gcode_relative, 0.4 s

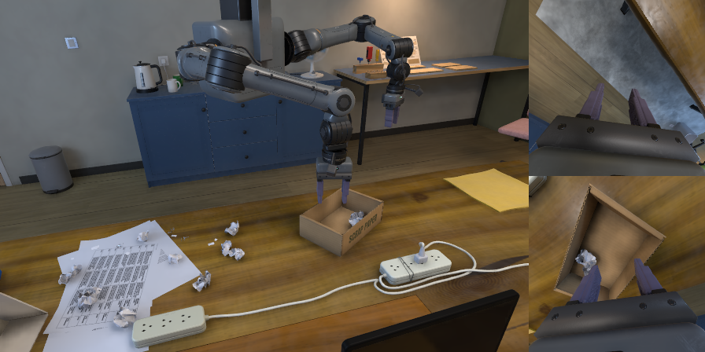R 526 -139 116, 0 0 -100, -74 -67 0, 60. L 399 432 178, 0 0 -100, 11 -99 0, 45. Base. Camera 1016 -847 624, -66 60 -45, 69 73 -4

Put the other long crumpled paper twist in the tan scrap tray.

T1 G91 G1 X-41.1 Y-80.5 Z0.4 A0.1 B0.0 C12.4 S60.0
